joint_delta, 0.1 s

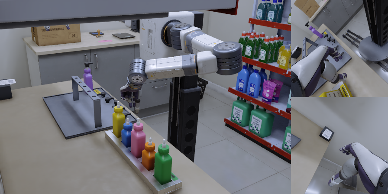R joints 97 85 -70 109 -96 81 -156, 491 -434 325, 0 0 -100, 100 0 0, 96, tips 15 -12 123, 21 106 124, 4 106 125, -13 107 122, -28 104 102. L joints 77 88 -92 125 117 -63 -73, 328 288 101, 0 0 -100, 14 99 0, 49, tips 15 -15 125, 24 -78 126, 6 -79 125, -10 -41 66, -21 -39 60. Torso joints 750. Base. Camera 792 1346 640, -40 -83 -39, -90 43 1

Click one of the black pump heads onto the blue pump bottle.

R500500500499501500500500t500500500 L521418442522443575585501t501500500m500499500r500500500l500500500 B500500500
